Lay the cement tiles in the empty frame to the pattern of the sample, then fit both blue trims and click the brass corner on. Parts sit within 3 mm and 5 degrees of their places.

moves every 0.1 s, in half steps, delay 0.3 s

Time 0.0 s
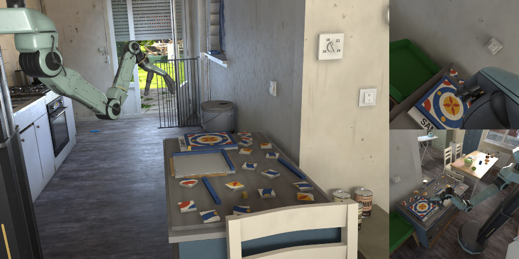C516 R449577711500600500596500527115t519487648i527625649m505626650r484626645e396583646

hold
Rm500498500
Ri497500500m500477498r500488501
Ri495500500m501448482r500451492
Ri493500499m502436455r502430465
Rm502455450r503442438
Rm502481465r503474446
Rm501496487r501495471
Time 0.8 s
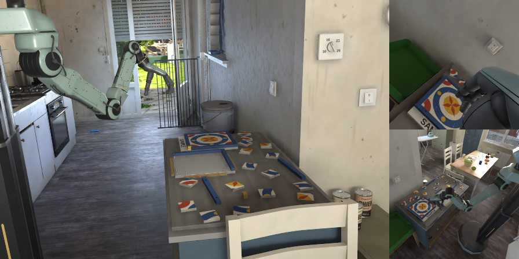C516 R449577711500600500596500527098t519487648i523624649m506584639r483590643e396583646

Rm500498492
Ri500501500m500500494
R508500498t500503501i500497500m500500496r500500499
R521500493t500507501i500493500
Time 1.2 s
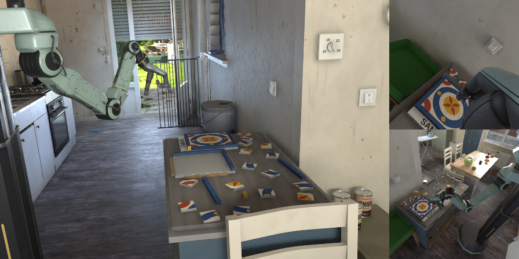C516 R449577711500600500596500527081t520487647i520621650m508553595r486548581e396583646

R545500483t500510501i500491500
R571500473t500511500i500491500
R594500466t500510500i500490500
R609498461502502499500t500510500i500490498
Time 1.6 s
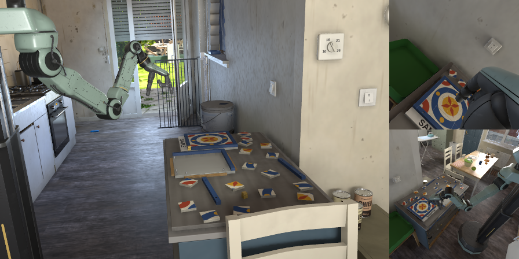C516 R454577709500600500596500527070t520494649i520613650m508553590r487548580e399583645

R614498457t500510500i500489492
R614500455500502500500t500510496i500495495
R611500454500502500500t500510489i500496492
R608500451501504497500t501512498i501491498m500500498r500500499
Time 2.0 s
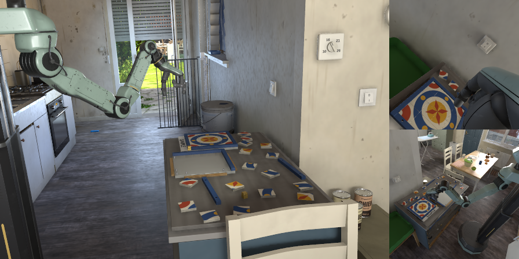C516 R474577702500600500596500526053t520505649i520601649m508553590r487548580e408581642

R605498447501504497500t500496503i500500498m500500499r501500500
R601498447t500497500i500501498m500500501r500500501
R595500444501502497500t500502493i500502500m500500501r500500501
R592500441501504497500t500517495i501487498m500500498r500500498
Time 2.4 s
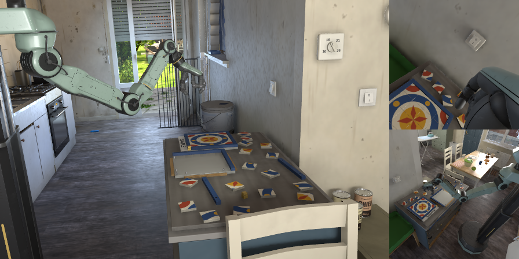C516 R498577692499600500597501524034t520519644i520592641m508553589r487548579e422576635

R587498438t499500497i500500499m501500500r500500499
R582500434500504500500t500499500i500500499m500499500
R576500429500506500500t500505498i500496498m500500498r500500498
R571500427501506497500t500498500i500502500m499500500r500500501
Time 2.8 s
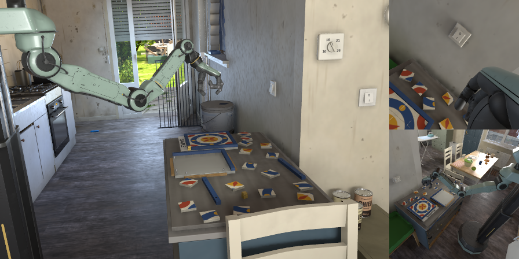C516 R519577679499600500597501523027t520524641i521587640m508553588r487548579e433570627

R563498423t500495498i499506500m500500501
R558500420499504498500t500493498m500500502
R553500416499506498500
R547500411500506500500
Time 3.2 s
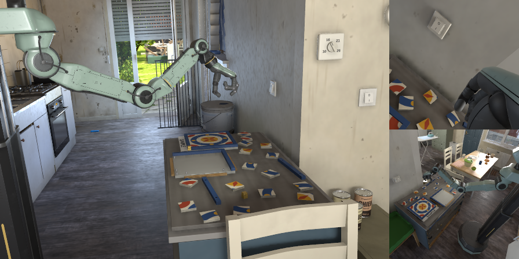C516 R535577663499600500598501519029t520523640i521590639m508552588r487548579e441565619

R542500407500506500500
R538498404
R531500402499504498500
R526500397499508498500
